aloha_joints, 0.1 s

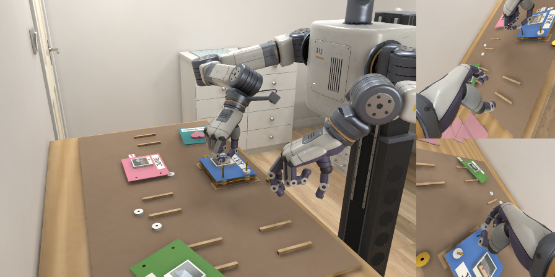R joints 76 19 -83 113 46 -80 63, 481 67 88, 1 0 -100, 87 50 1, 8, tips 18 31 107, 18 62 108, 7 45 64, -10 42 58, -21 41 53. L joints 88 92 -84 123 95 -56 -5, 440 350 147, 0 0 -100, -83 56 0, 58, tips 15 -10 124, 23 -83 125, 6 -83 125, -10 -40 66, -21 -39 60. Torso joints 671. Base. Camera 815 876 518, -31 -87 -39, -94 34 -2
[1.536, 1.609, -1.468, 2.139, 1.658, -0.986, -0.079, 0.60, 0.015, -0.010, 0.124, 0.023, -0.083, 0.125, 0.006, -0.083, 0.125, -0.010, -0.040, 0.066, -0.021, -0.039, 0.060, 1.333, 0.331, -1.451, 1.966, 0.798, -1.390, 1.104, 0.08, 0.018, 0.031, 0.107, 0.018, 0.062, 0.108, 0.007, 0.045, 0.064, -0.010, 0.042, 0.058, -0.021, 0.041, 0.053, 0.671, 0.000, 0.000, 0.000]

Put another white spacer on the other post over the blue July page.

[1.535, 1.609, -1.468, 2.138, 1.658, -0.986, -0.081, 0.61, 0.015, -0.010, 0.124, 0.023, -0.083, 0.125, 0.006, -0.084, 0.125, -0.010, -0.040, 0.066, -0.021, -0.039, 0.059, 1.319, 0.375, -1.452, 1.983, 0.796, -1.370, 1.082, 0.04, 0.018, 0.033, 0.105, 0.019, 0.057, 0.105, 0.007, 0.045, 0.064, -0.010, 0.043, 0.058, -0.021, 0.041, 0.053, 0.671, 0.000, 0.000, 0.000]
